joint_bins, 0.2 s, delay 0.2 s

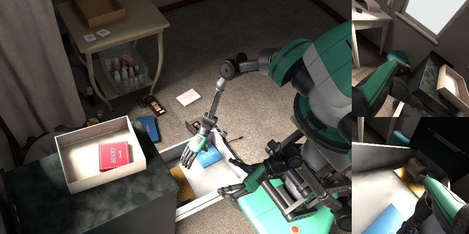R joints 42 53 -109 58 68 34 16, 350 -355 62, 9 19 -98, 92 36 16, 96, tips 15 -32 111, 21 125 112, 4 125 113, -13 126 109, -30 121 89. L joints 21 14 -38 139 -13 -82 109, 480 -2 560, 50 -72 -48, -75 -64 19, 96, tips 15 12 123, 21 -106 124, 4 -106 125, -13 -107 122, -28 -104 102. Torso joints 156. Camera 940 447 1641, -31 -54 -78, -88 47 2

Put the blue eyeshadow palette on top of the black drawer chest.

125 113 125 104 123 133 141 255 128 128 128 128 128 128 128 128 128 128 128 128 128 128 128 128 128 128 128 128 128 128 255 128 128 128 128 128 128 128 128 128 128 128 128 128 128 128 128
